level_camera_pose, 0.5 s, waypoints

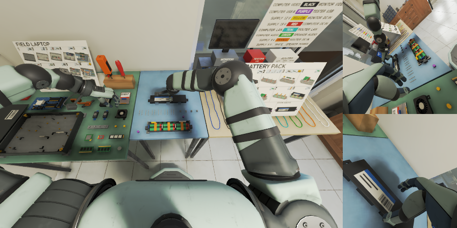R -7 561 489, -1 100 1, -3 -1 100, 67, tips 12 0 104, 20 79 105, 6 79 105, -8 34 56. L -277 444 325, 0 100 0, -94 0 -34, 12, tips 13 -27 105, 20 -52 106, 5 -51 105, -8 -34 55. Base. Head 0 58. Camera 608, 0 85 53, 100 0 0
R498640372499600501497499600067t500500500i500500500m500500500r500500500 L431611331500600500406500466012t500500500i500500500m500500500r500500500 B500500500 E500500

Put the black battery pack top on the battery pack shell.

R499649372500600501498499600067 Li500499500r500501500
